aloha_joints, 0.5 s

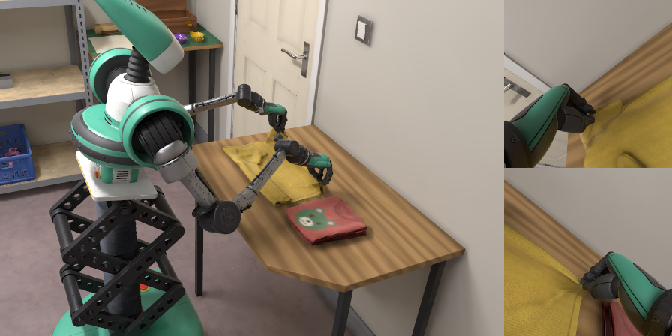R joints 35 19 -24 99 5 -65 28, 639 -155 814, 28 0 -96, 96 2 28, 0, tips 14 45 123, 22 50 126, 2 51 126, -12 47 122, -27 49 109. L joints 44 26 -33 101 10 -71 36, 639 144 856, 27 1 -96, -96 1 -27, 0, tips 14 -40 124, 22 -51 126, 3 -50 126, -12 -47 122, -27 -49 109. Torso joints 201. Base. Camera -309 -1483 1799, 39 76 -51, 90 -43 5
[0.769, 0.454, -0.582, 1.761, 0.178, -1.241, 0.636, 0.00, 0.014, -0.040, 0.124, 0.022, -0.051, 0.126, 0.003, -0.050, 0.126, -0.012, -0.047, 0.122, -0.027, -0.049, 0.109, 0.608, 0.340, -0.425, 1.721, 0.091, -1.126, 0.483, 0.00, 0.014, 0.045, 0.123, 0.022, 0.050, 0.126, 0.002, 0.051, 0.126, -0.012, 0.047, 0.122, -0.027, 0.049, 0.109, 0.201, 0.000, 0.000, 0.000]

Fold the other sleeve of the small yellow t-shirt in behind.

[0.570, 0.550, -0.561, 2.039, 0.041, -1.228, 0.743, 0.00, 0.021, -0.083, 0.098, 0.017, -0.024, 0.111, 0.005, -0.037, 0.118, -0.012, -0.047, 0.122, -0.028, -0.049, 0.109, 0.477, 0.375, -0.414, 1.857, -0.007, -1.046, 0.543, 0.00, 0.021, 0.084, 0.098, 0.018, 0.025, 0.112, 0.005, 0.037, 0.119, -0.012, 0.047, 0.122, -0.027, 0.049, 0.109, 0.201, 0.000, 0.000, 0.000]
